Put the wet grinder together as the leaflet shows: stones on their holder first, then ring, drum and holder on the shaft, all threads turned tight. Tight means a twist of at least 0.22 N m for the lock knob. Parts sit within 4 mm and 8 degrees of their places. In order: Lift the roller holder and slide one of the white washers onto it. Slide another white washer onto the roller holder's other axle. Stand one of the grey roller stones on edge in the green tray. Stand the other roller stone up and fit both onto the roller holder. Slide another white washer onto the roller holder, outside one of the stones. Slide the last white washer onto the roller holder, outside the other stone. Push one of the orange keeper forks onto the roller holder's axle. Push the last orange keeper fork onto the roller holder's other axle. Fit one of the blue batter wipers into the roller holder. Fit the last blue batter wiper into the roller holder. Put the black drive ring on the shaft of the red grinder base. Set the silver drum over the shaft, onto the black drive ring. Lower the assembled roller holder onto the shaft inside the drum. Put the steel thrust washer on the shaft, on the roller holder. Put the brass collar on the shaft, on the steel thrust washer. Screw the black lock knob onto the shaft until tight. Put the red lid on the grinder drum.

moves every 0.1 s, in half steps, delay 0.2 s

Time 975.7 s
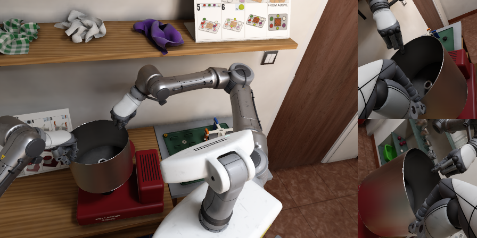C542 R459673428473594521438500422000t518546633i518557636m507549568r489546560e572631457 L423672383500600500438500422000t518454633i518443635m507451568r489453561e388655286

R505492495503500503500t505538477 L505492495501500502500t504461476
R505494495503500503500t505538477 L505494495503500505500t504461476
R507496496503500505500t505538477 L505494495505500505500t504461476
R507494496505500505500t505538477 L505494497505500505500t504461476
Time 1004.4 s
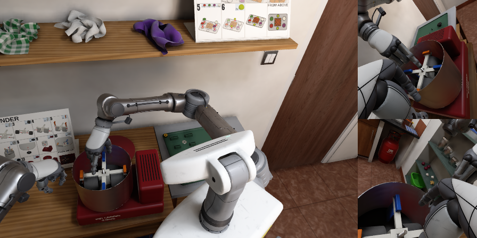C542 R443701408501600497459498409061t510498634i517603635m506547580r489544571e536658453 L411693371493600506437500422010t515468634i516430636m507454580r489457571e390663266

R575486577500522500500t502510494i499490492
R582498585500522500500t503510491i500490490e598488519
R581508587500520500500t502510491i500491492
R581518587500520500500t502510494i501490496
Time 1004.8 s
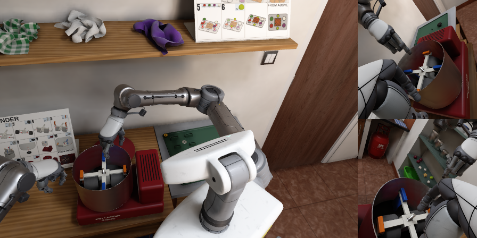C542 R459697425499600498444498418038t513513628i516586628m506547580r489544571e557656458 L411693371493600506437500422010t515468634i516430636m507454580r489457571e390663266

R582526585500520500500t502508497i500496498
R580534582500520498500i500497500
R580538582500518498500t499497503i501496499e574502492
R578546582500518500500t499507502i502486496m500500497r500500498e571502489
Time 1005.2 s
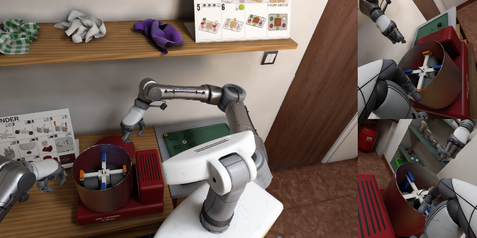C542 R476703443499600498432498427023t515523622i517578624m506547580r489544571e578656458 L411693371493600506437500422010t515468634i516430636m507454580r489457571e390663266

R576550581502518500500t499496499i500499500m501500500r500500501e565502488
R575556577502518499500t500500497m500500501r500500501
R572558574500516498500t500498498i499507502
R572562574500516500500t501503499
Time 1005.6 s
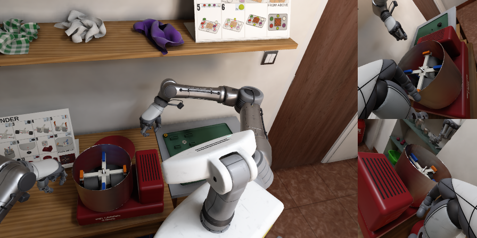C542 R492714461498600498423498437023t515522623i517574623m507547579r489544571e594656455 L411693371493600506437500422010t515468634i516430636m507454580r489457571e390663266

R570566574502516500500
R569570571502516499500
R566572566502516499500e515524491
R564576566502516499500e508524494
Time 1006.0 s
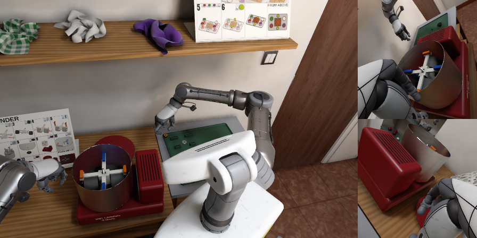C542 R505726475498600498416497445021t515524622i517577624m506547580r489544572e602661452 L411693372493600506437500422010t515468634i516430636m507454580r489457571e390663266

R562580563502516500500
R559582560502516500500
R555582558502516499500
R549582550502516499500
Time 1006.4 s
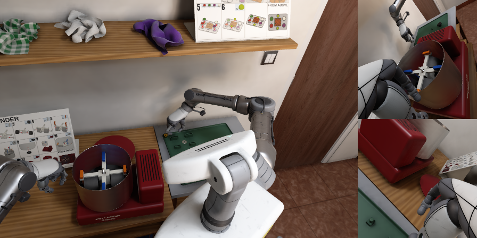C542 R521746491498600498410497457021t515525622i517577624m506547580r489544572e604667450 L411693372493600506437500422010t515468634i516430636m507454580r489457571e390663266

R541576541502516499500
R527556525502514500500
R514534512502508500500
R505514503502504499500 L501498496
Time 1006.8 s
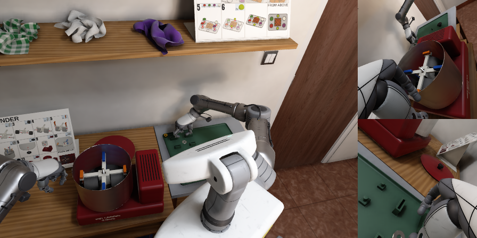C542 R529761500498600498406498466021t515525622i517577624m506547580r489544572e601677449 L411693372493600506437500422010t515468634i516430636m507454580r489457571e390663266

hold
hold
hold
hold
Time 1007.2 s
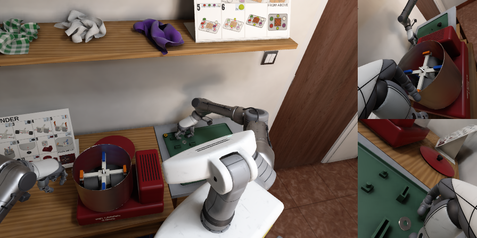C542 R531764502499600499405498469021t515525622i517577624m506547580r489544572e601678449 L411693372493600506437500422010t515468634i516430636m507454580r489457571e390663266

hold
R499496498
R497496497e491494502
R497496495
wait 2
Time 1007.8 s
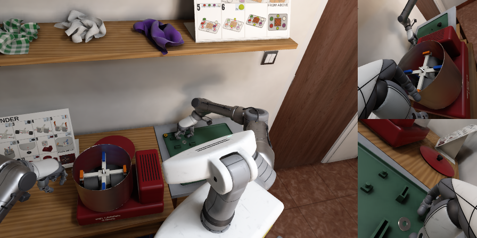C542 R530764502499600499405498469021t515525622i517577624m506547580r489544572e600677449 L411693372493600506437500422010t515468634i516430636m507454580r489457571e390663266

hold
R501502494
R502508492
R505514487
R506518485501500502500
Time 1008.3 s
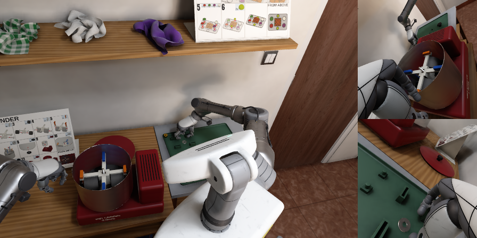C542 R530765501499600499405498469021t515525622i517577624m506547580r489544572e601677449 L411693372493600506437500422010t515468634i516430636m507454580r489457571e390663266

R505516487
R505510489
R504502493500502500500
R501500496
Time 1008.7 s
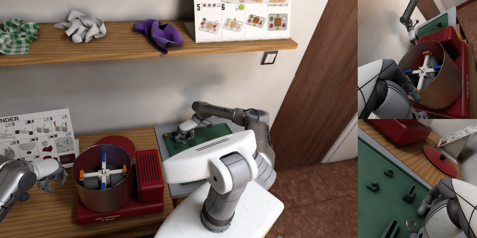C542 R531769499497600500405498469021t515525622i517577623m506547580r489544572e602679448 L411693372493600506437500422010t515468634i516430636m507454580r489457571e390663266

Rt500500501
hold
Rt500500501
R500502498
